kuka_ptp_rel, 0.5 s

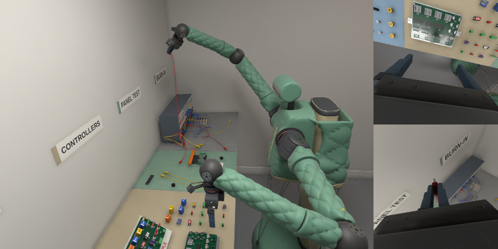R joints 144 29 -107 70 81 -98 65, 848 -271 788, 63 -45 -64, -58 -81 0, 12. L joints 116 102 -92 116 -85 113 -165, 456 699 256, 0 0 -100, 0 -100 0, 110. Torso joints 573. Base. Camera 342 1438 987, 23 -89 -40, -97 -20 -10

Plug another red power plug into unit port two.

R: PTP_REL {A1 -0.16, A2 -6.95, A3 0.39, A4 -4.11, A5 2.01, A6 -1.29, A7 2.51}
R: GRIP(0.0)
L: PTP_REL {A1 0.03, A2 -0.04, A3 0.05, A4 0.11, A5 0.03, A6 0.06, A7 0.14}
